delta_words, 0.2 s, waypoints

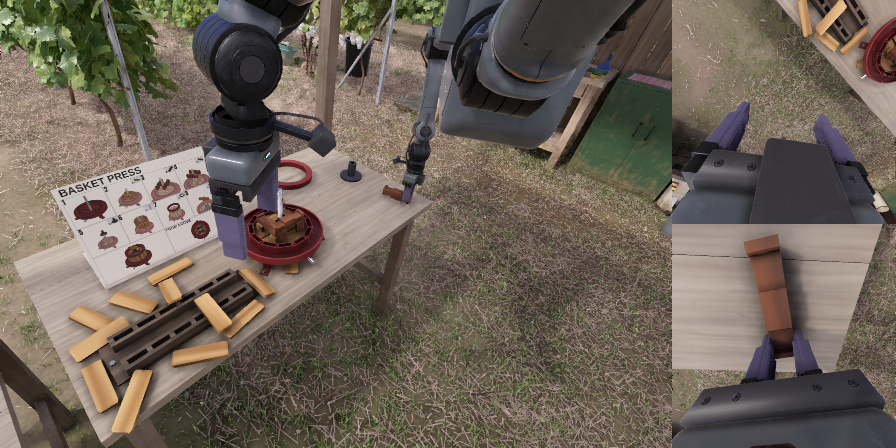R 367 802 1185, 0 100 0, 51 0 86, 27. L -87 305 360, 0 100 0, 23 0 97, 94. Base. Camera 1610, 5 63 77, 100 -8 0

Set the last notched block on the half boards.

R left 4 up 16 near 3 tipaway 0 close 27 B500500500
